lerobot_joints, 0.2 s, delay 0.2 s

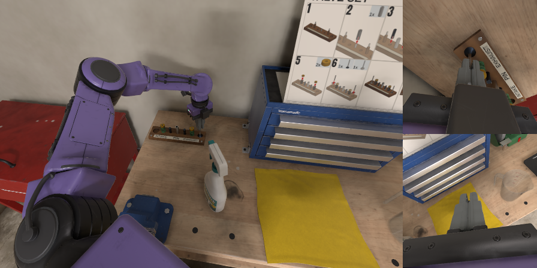R joints 125 77 89 138 -73 -94 -93, 462 -227 1272, 76 7 -64, 9 -100 -1, 4. L joints 113 44 39 74 -41 -74 -75, 582 379 962, 0 0 -100, -93 36 0, 4. Torso joints 831. Base. Head 35 48. Camera 115 45 1545, 55 38 -74, 57 -82 0
{"right_j1.pos": 125.4, "right_j2.pos": 76.7, "right_j3.pos": 89.0, "right_j4.pos": 138.0, "right_j5.pos": -73.3, "right_j6.pos": -94.3, "right_j7.pos": -92.7, "right_grip.pos": 4, "left_j1.pos": 112.8, "left_j2.pos": 44.3, "left_j3.pos": 38.7, "left_j4.pos": 74.2, "left_j5.pos": -41.4, "left_j6.pos": -74.3, "left_j7.pos": -74.6, "left_grip.pos": 5, "t1.pos": 831.2, "forward.pos": 0.0, "left.pos": 0.0, "turn_left.pos": 0.0, "pan.pos": 34.9, "tilt.pos": 48.0}

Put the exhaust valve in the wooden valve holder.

{"right_j1.pos": 125.4, "right_j2.pos": 76.7, "right_j3.pos": 89.0, "right_j4.pos": 138.0, "right_j5.pos": -73.3, "right_j6.pos": -94.3, "right_j7.pos": -92.7, "right_grip.pos": 4, "left_j1.pos": 111.9, "left_j2.pos": 44.0, "left_j3.pos": 38.6, "left_j4.pos": 73.9, "left_j5.pos": -41.8, "left_j6.pos": -73.2, "left_j7.pos": -75.1, "left_grip.pos": 4, "t1.pos": 831.2, "forward.pos": 0.1, "left.pos": -0.1, "turn_left.pos": 0.0, "pan.pos": 34.8, "tilt.pos": 48.0}
